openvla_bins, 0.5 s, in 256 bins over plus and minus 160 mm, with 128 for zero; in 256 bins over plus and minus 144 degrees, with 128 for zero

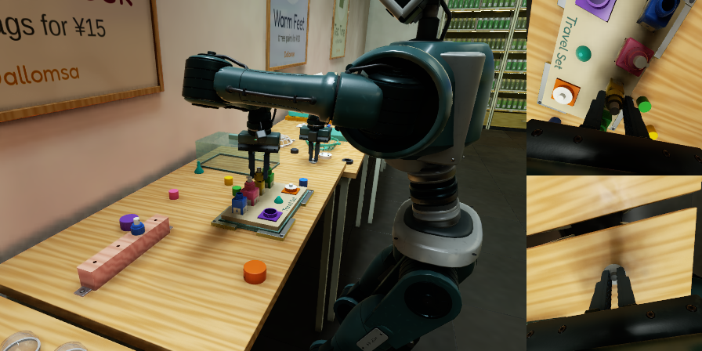R 195 -68 1322, -1 93 36, 93 15 -35, 10. L -12 -4 971, -1 93 36, -99 -7 15, 27. Base. Camera 1283, 1 -93 -36

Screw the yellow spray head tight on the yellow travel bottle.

128 128 128 128 128 128 17 128 129 128 128 178 147 49 128 128 128
